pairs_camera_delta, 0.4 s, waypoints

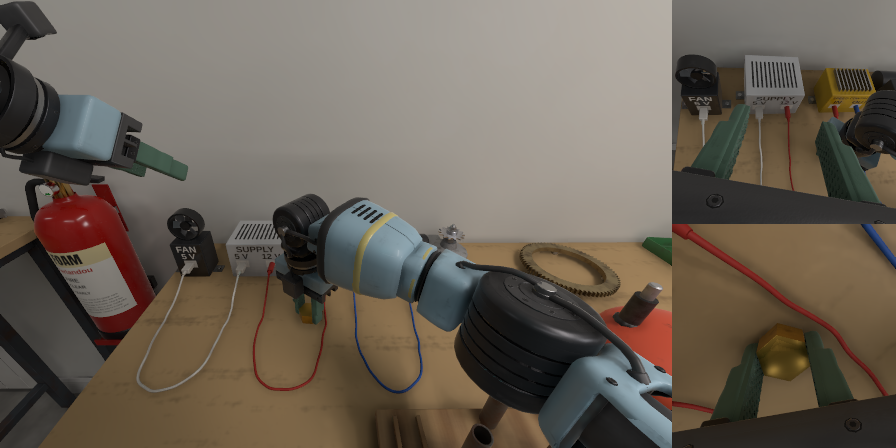R -54 174 534, 0 87 50, 81 30 -51, 34. L -229 -71 341, 20 14 97, 97 12 -22, 54. Base. Camera 435, 0 -86 -50

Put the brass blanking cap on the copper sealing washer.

R: position x=+1 y=-15 z=-9 grip=-34 | base forward=+0 left=+0 turn_left=+0.0
